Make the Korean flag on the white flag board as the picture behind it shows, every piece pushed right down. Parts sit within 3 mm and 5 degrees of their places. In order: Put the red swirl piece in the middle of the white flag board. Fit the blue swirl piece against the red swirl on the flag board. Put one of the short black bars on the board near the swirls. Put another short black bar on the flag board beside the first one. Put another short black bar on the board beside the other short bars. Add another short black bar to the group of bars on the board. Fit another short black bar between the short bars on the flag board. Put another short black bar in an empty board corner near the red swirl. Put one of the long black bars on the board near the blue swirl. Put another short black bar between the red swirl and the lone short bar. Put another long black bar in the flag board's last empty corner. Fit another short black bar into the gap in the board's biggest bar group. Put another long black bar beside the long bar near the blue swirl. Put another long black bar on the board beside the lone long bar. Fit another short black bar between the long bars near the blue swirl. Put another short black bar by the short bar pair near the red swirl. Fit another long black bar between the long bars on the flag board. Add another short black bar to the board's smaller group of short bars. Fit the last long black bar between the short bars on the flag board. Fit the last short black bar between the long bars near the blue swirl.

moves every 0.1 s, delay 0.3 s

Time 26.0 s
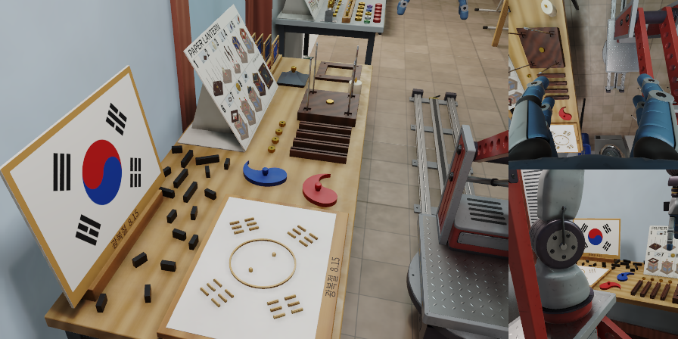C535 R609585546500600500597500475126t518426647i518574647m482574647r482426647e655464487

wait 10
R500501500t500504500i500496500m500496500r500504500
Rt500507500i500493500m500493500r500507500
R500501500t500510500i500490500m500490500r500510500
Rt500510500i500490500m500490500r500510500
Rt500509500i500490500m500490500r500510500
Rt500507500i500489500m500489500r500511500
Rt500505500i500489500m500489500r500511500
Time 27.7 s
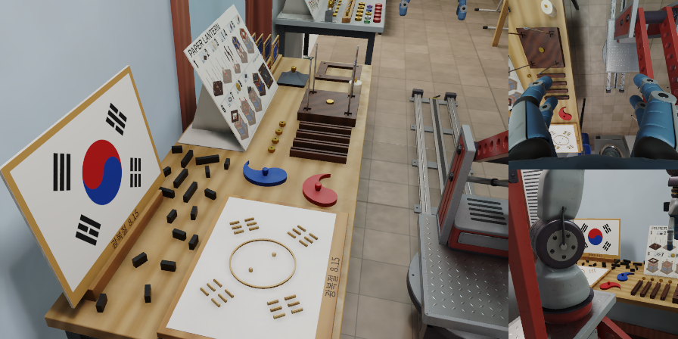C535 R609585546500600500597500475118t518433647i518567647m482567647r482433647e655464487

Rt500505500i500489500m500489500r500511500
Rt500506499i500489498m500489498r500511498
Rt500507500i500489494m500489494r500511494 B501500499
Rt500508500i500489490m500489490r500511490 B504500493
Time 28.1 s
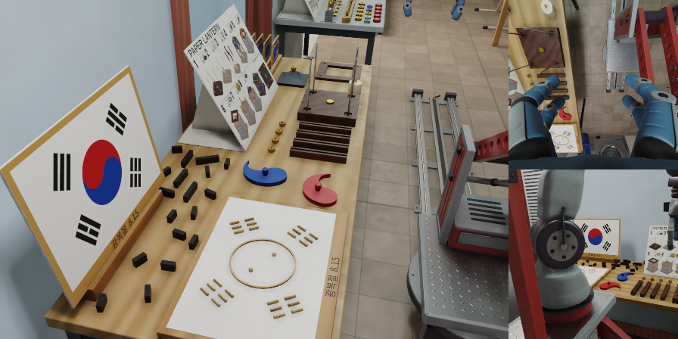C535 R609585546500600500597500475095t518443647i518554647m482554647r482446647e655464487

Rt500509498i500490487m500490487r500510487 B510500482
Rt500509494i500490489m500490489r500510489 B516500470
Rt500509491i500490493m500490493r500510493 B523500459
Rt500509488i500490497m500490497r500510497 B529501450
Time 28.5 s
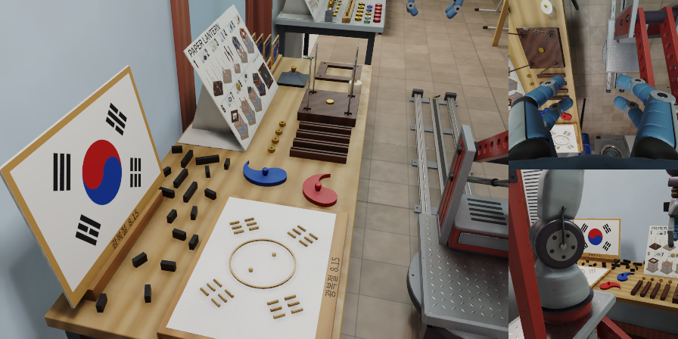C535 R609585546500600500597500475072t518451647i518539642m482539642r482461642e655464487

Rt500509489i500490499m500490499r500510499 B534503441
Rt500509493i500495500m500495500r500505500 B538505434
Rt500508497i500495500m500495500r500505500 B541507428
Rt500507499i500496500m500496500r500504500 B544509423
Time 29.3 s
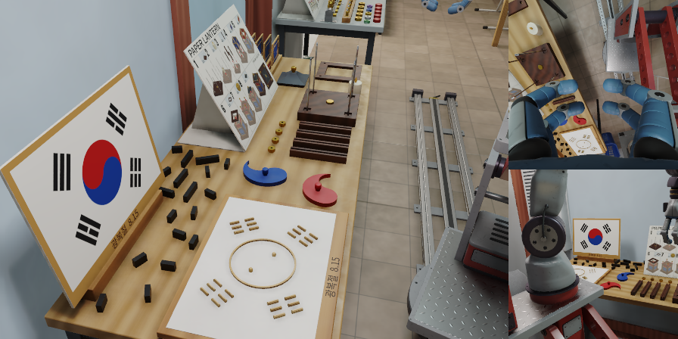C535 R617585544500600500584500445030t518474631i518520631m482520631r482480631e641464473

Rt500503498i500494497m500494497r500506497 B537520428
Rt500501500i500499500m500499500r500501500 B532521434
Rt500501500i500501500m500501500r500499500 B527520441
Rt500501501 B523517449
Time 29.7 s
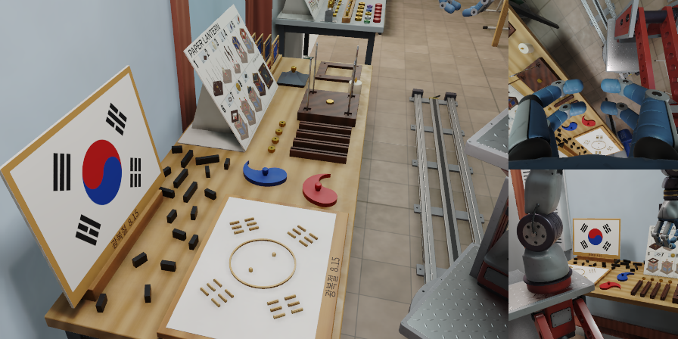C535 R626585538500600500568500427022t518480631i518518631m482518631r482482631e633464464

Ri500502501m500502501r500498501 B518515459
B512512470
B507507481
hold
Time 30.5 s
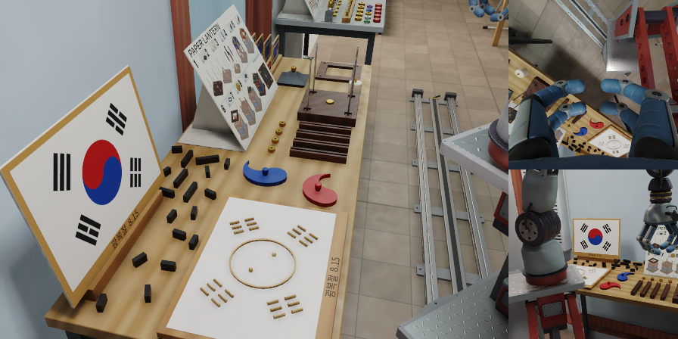C535 R640585529500600500549500413020t518482631i518518631m482518631r482482631e628464455

R500501500
R499504499e498504499
R498509499e496510498
R498513499e494516498
R499517500e493520498
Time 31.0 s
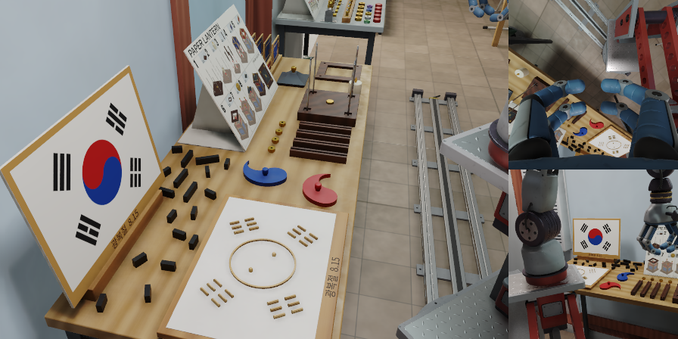C535 R640586529500600500549500413020t518482631i518518631m482518631r482482631e628464455

R499521500e492523499
R500525500e493525501
R500527500e494525502
R500524500e494524501
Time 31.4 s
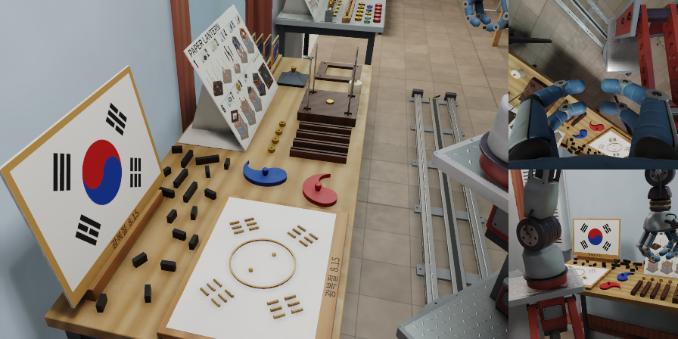C535 R639592529500600500549500413020t518482631i518518631m482518631r482482631e626470455

R500521500e494523499
R500520500e494523499
R500521500e495523499
R501520500e495523499
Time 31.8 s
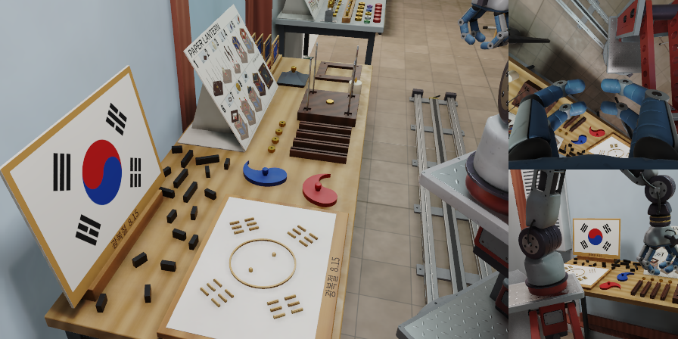C535 R639603529500600500549500413020t518482631i518518631m482518631r482482631e623481455

R500521500e495523499
R500522500e496523500
R500521500e496523500
R501521500e496523500
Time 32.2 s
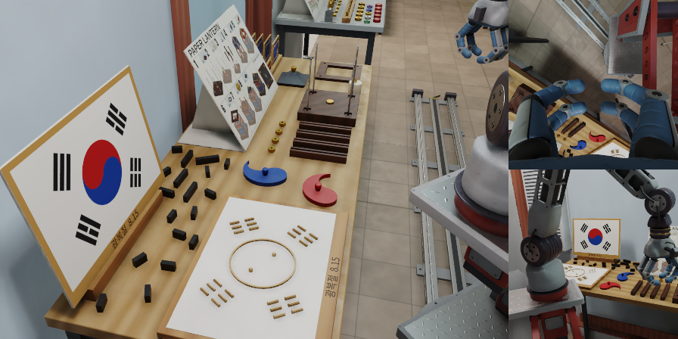C535 R639612529500600500549500413020t518482631i518518631m482518631r482482631e621491455

R500521500e497523500
R501520501e497522499
R501520501e497522500
R501522500e498522500
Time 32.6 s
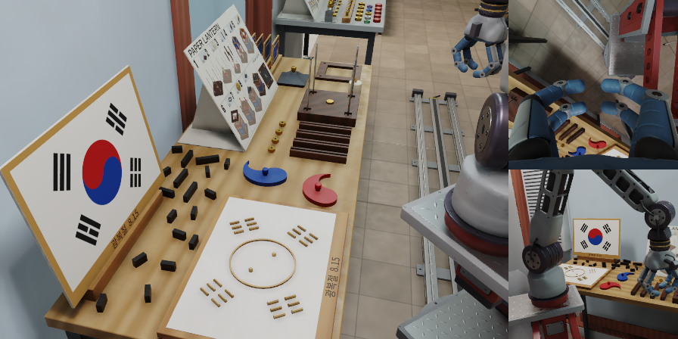C535 R639621528500600500549500413020t518482631i518518631m482518631r482482631e619501455

R500521500e497522500
R500520500e497522499
R500521500e498522500
R500521501e498522500
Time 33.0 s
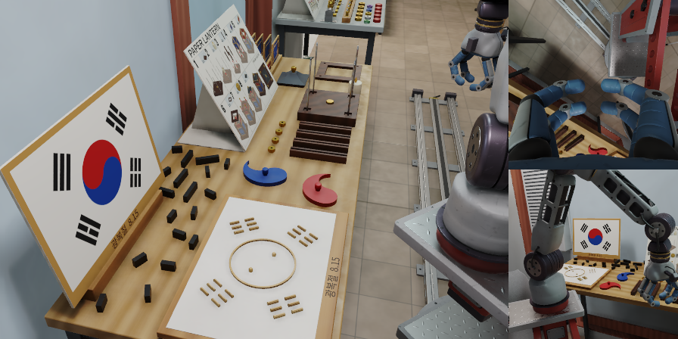C535 R639630529500600500549500413020t518482631i518518631m482518631r482482631e618510455

R501520501e498522500
R501521500e499522500
R500521500e499521500
R500520500e499521500
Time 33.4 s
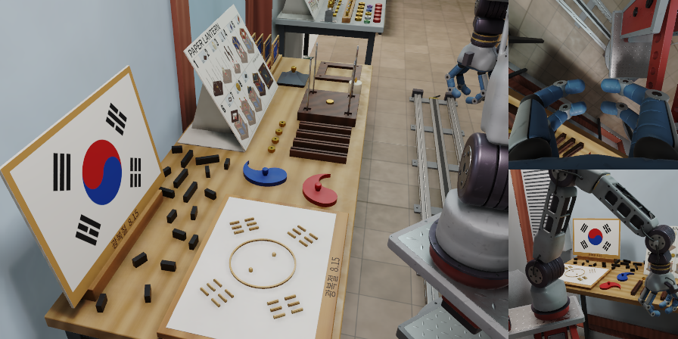C535 R639639529500600500549500413020t518482631i518518631m482518631r482482631e617520455

R501519500e499521499
R501516500e498520497
R500511500e499515497
R500505500e499508498
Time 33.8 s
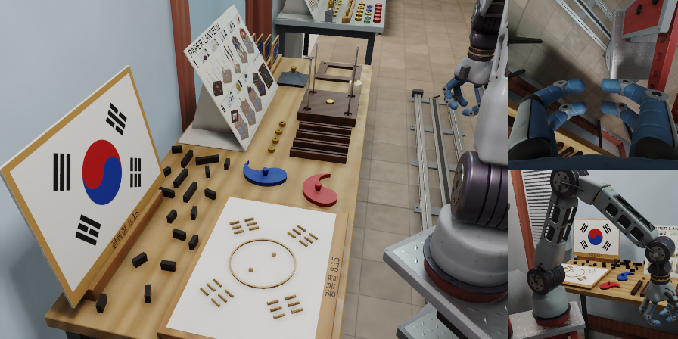C535 R640648529500600500549500413020t518482631i518518631m482518631r482482631e617529455

hold
hold
hold
hold
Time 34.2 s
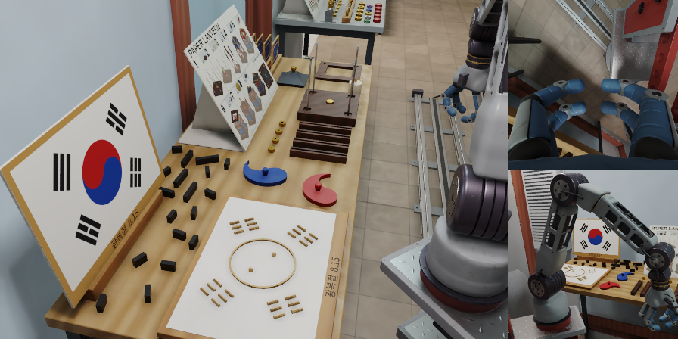C535 R640652529500600500549500413020t518482631i518518631m482518631r482482631e616535454

R500498500
R498493499
R490485494500497500500
R481481488500493500500
R470483481500485500500
R462489476499477500500
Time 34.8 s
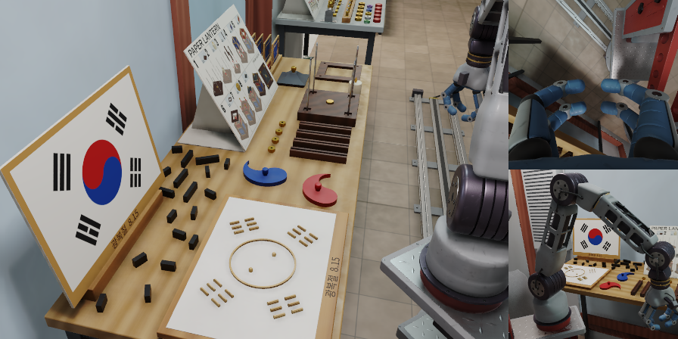C535 R639650529500600500549500413020t518482631i518518631m482518631r482482631e616535453

R459493474499471500500
R458497473500469500500
R458499473500468501500
R458500473499468501500
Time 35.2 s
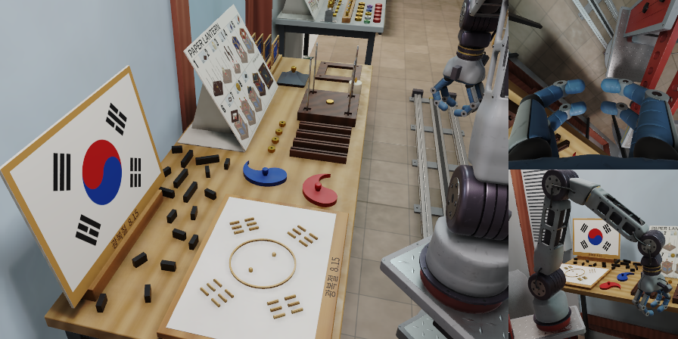C535 R628643521501600500566500425020t518482631i518518631m482518631r482482631e610530443

R458500473499468501500
R458500473500467501500
R458501473500467501500
R458501474499468501500
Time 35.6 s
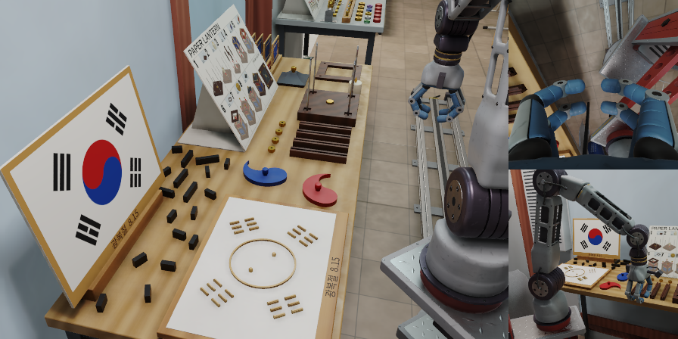C535 R609642510501600500593499463020t518482631i518518631m482518631r482482631e604527431

R458500474499468501500
R458500474500468501500
R458500473500468501500
R457500474499468500500
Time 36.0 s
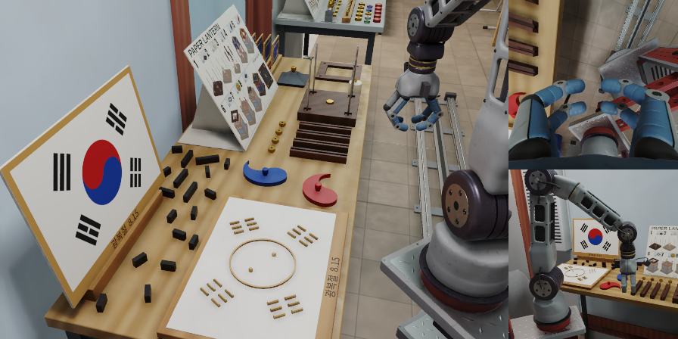C535 R591643498501600500599499511020t518482631i518518631m482518631r482482631e601526421

R457500474499468500500
R458501474499468501500
R458502473499468502500
R458504474499468501500
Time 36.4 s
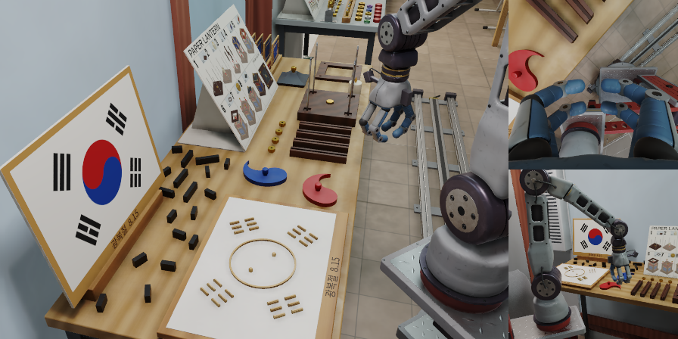C535 R573642487501600500583499556020t518482631i518518631m482518631r482482631e601525415

R459508475500469501500
R461514477499472501500
R469521481499479501500
R477525486499487501500
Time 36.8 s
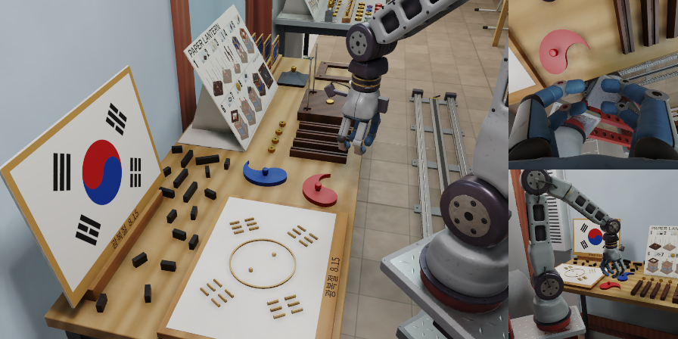C535 R555643475501600500548499588020t518482631i518518631m482518631r482482631e601525414

R487523492
R494518497500498501500
R498511500
R499506500
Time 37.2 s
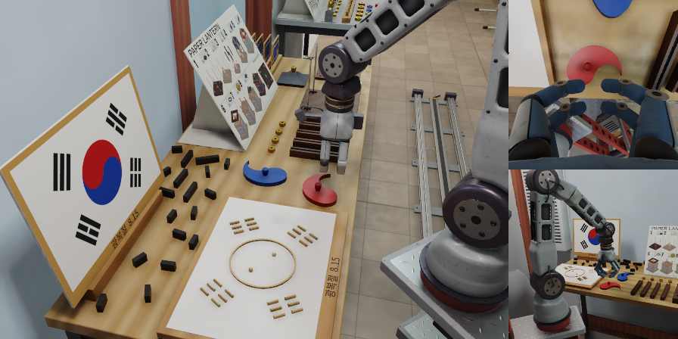C535 R542651467501600500517500598020t518482631i518518631m482518631r482482631e594526419

hold
hold
hold
hold
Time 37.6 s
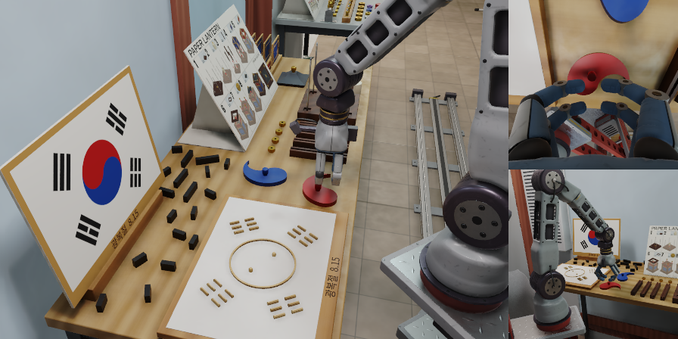C535 R540657466500600500516500599020t518482631i518518631m482518631r482482631e590527422

hold
R500504500
R500508499
R500510499
R500510499500501500500
R500512499
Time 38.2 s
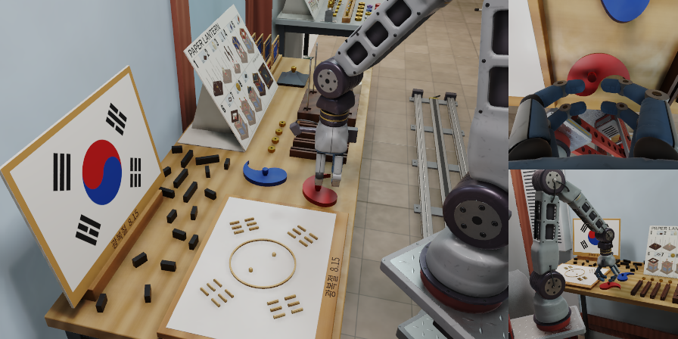C535 R540658466500600500516500599020t518482631i518518631m482518631r482482631e589527422

R500514499t500502500i500498500m500498500r500502500
R500512500t500505500i500495500m500495500r500505500
R500507500t500505500i500495500m500495500r500505500
R500503500t500504500i500495500m500495500r500505500
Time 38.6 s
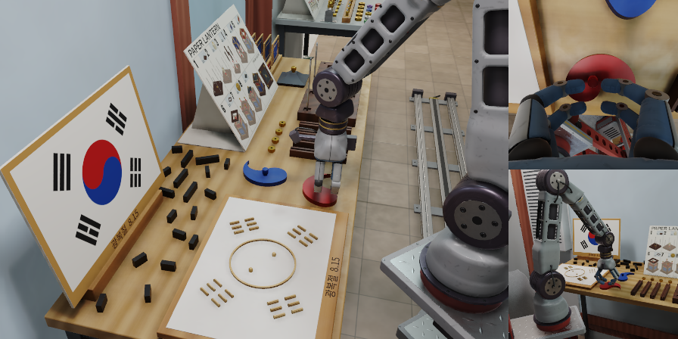C535 R540663466500600500517500599020t518482631i518518631m482518631r482482631e586527425

Rt500498500i500499500m500495500r500505500
Rm500495500r500505500
Rm500495500r500505500
Rm500495500r500505500
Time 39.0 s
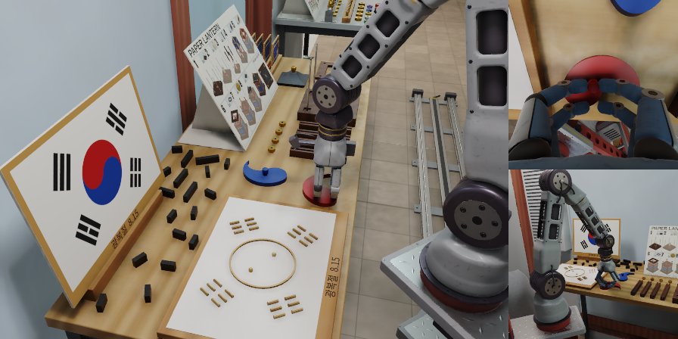C535 R540666466500600500517500599012t518487631i518514631m482513631r482487631e584528427

Rm500495500r500505500
Rt500504499i500495498m500497498r500503498
Rt500507497i500491496m500494495r500506495
Rt500508496i500489494m500491493r500509493
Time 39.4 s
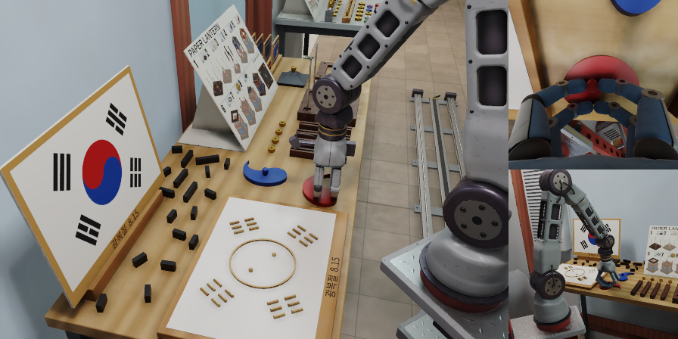C535 R540666466500600500517500599014t518484631i518514631m482507631r482493631e584528427

Ri500490495m500492495r500508495
R500496500t500507497i500490495
R499491499
R495480493500501500500
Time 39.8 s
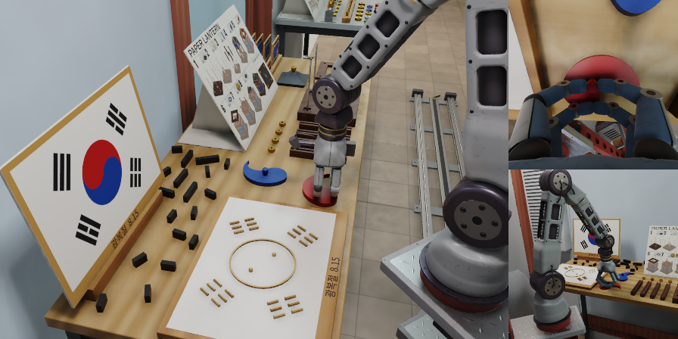C535 R540666466500600500517500599010t518487630i518512630m482506629r482494629e584528427

R490472486500503500500
R483472474500506500500
R476478464499508500500
R472486458499509500500
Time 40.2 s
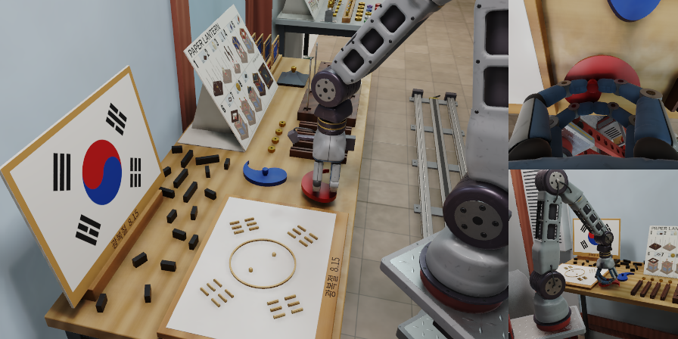C535 R538660464500600500518500598010t518487630i518512630m482506629r482494629e587527424

R471493455500510500500
R470497454500510500500
R470499455499509500500
R470501455499509500500
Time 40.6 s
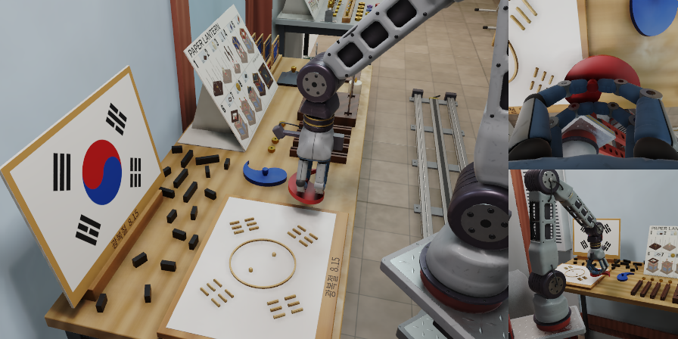C535 R528651448500600501529500596010t518487630i518512630m482506629r482494629e592526417

R469501454499509500500
R470502455499509500500
R471503456499509501500
R473505460499508501500
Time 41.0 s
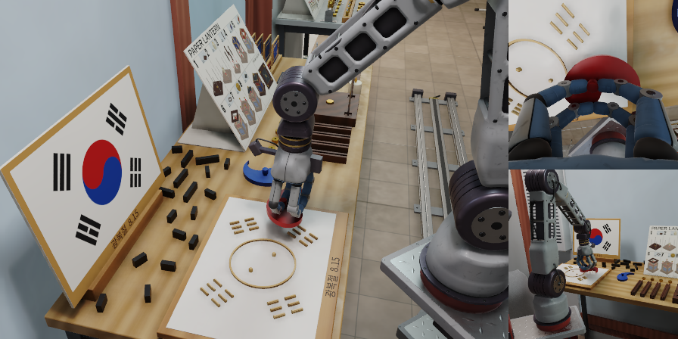C535 R515651429501600501542499591010t518487630i518512630m482506629r482494629e587526414

R477507467499506500500
R484510477
R490511485
R495508493
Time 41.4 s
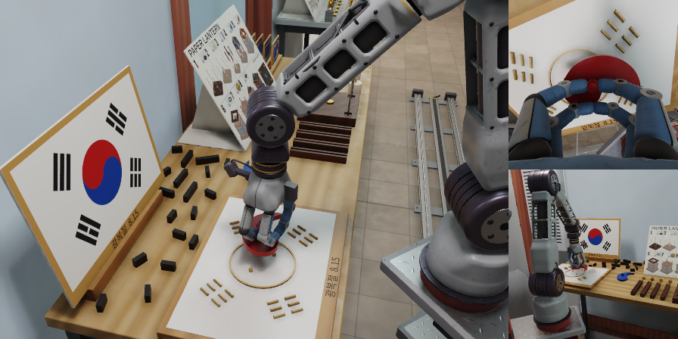C535 R503652411500600501553499585010t518487630i518512630m482506629r482494629e577528411

R499505498500501501500
hold
hold
hold
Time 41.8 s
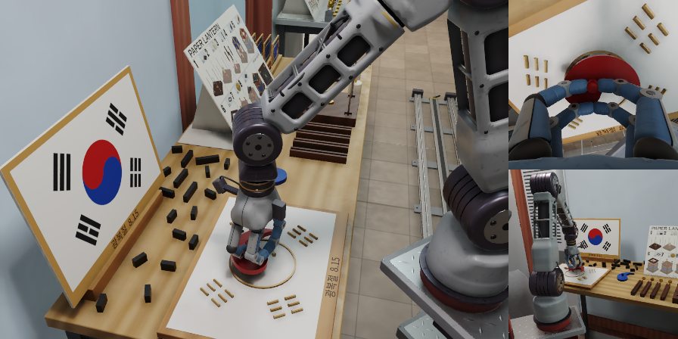C535 R500656405501600500554500584010t518487630i518512630m482506629r482494629e570530409

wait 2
R499501500500501500500
R498501499500504500500
R499503498500505500500
R500504499
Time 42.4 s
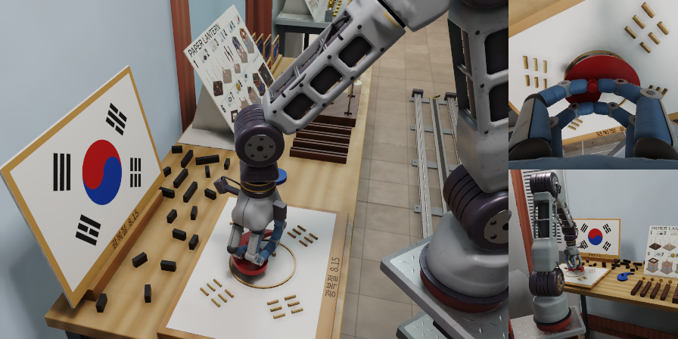C535 R500656405500600500555500584010t518487630i518512630m482506629r482494629e570530409

R500506500
R500506500
R500505500
R500503500
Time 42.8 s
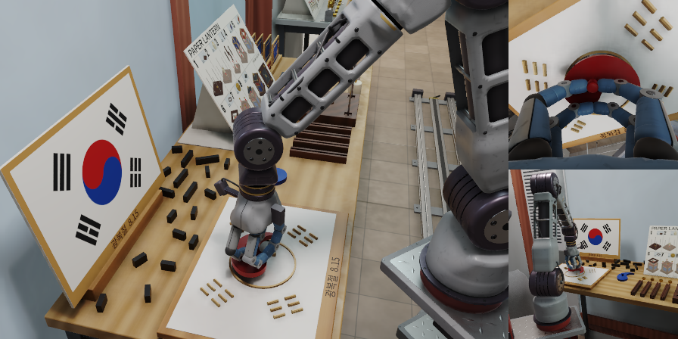C535 R499658405500600500559500581010t518487630i518512630m482506629r482494629e569531409

R500502500
R501502500
R501502500
R500502500
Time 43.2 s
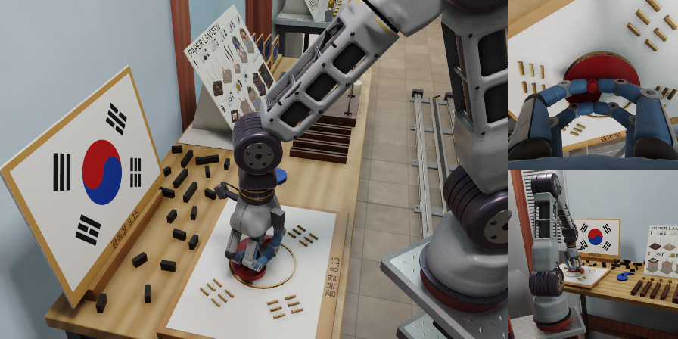C535 R499660405500600500559500581010t518487630i518512630m482506629r482494629e567531408

R499502500500499500500
R499503500500498500500
hold
R500501500
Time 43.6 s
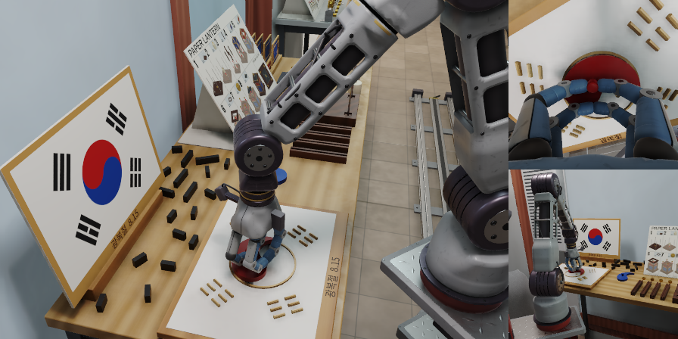C535 R499661405500600500559500581010t518487630i518512630m482506629r482494629e567531408

hold
R500501500
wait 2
R500502500t500503498i500495498m500496498r500504498
Rt500500501i500499500m500499500r500501500
Rt500499500i500501500m500501500r500499500
Rt500499500
Rt500499500i500501500m500501500r500499500
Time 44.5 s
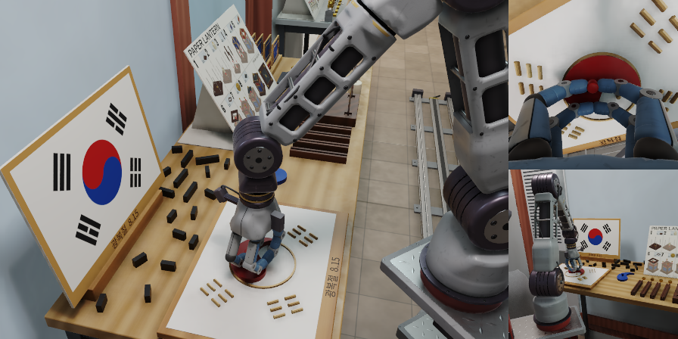C535 R499661405500600500557500582010t518487630i518513630m482506630r482494630e566532408

R500500500t500499500i500501500m500501500r500499500
Rt500495500i500505500m500505500r500495500
Rt500490501i500509500m500512500r500488500
Rt500490501i500510500m500514501r500486501
R500499500t500495500i500506500
